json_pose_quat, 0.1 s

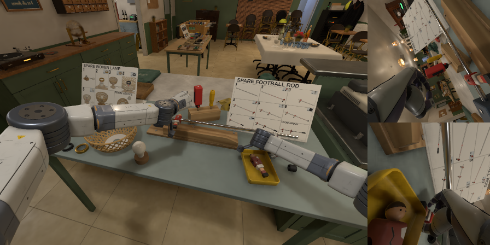R 661 -412 19, -10 -64 -76, 99 -15 0, 28, tips 15 17 125, 15 77 126, 6 43 74, -10 41 66, -21 39 60. L 794 48 215, 90 29 -31, -32 95 -5, 0, tips 17 -35 106, 19 -54 108, 7 -44 66, -10 -42 59, -22 -41 53. Base. Head 2 38. Camera 136 3 597, 79 3 -62, 4 -100 0
{"right": {"position": [0.661, -0.412, 0.019], "rotation": [0.223, 0.712, 0.612, -0.261], "gripper": 0.028, "thumb": [0.015, 0.017, 0.125], "index": [0.015, 0.077, 0.126], "middle": [0.006, 0.043, 0.074], "ring": [-0.010, 0.041, 0.066], "little": [-0.021, 0.039, 0.060]}, "left": {"position": [0.794, 0.048, 0.215], "rotation": [0.581, -0.144, 0.798, 0.076], "gripper": 0.000, "thumb": [0.017, -0.035, 0.106], "index": [0.019, -0.054, 0.108], "middle": [0.007, -0.044, 0.066], "ring": [-0.010, -0.042, 0.059], "little": [-0.022, -0.041, 0.053]}, "base": [0.000, 0.000, 0.000], "head": [0.035, 0.665]}

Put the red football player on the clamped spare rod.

{"right": {"rotation": [0.224, 0.712, 0.612, -0.260], "gripper": 0.026, "thumb": [0.015, 0.019, 0.125], "index": [0.015, 0.074, 0.126]}, "left": {"thumb": [0.017, -0.039, 0.105], "index": [0.019, -0.049, 0.105], "little": [-0.021, -0.040, 0.053]}}
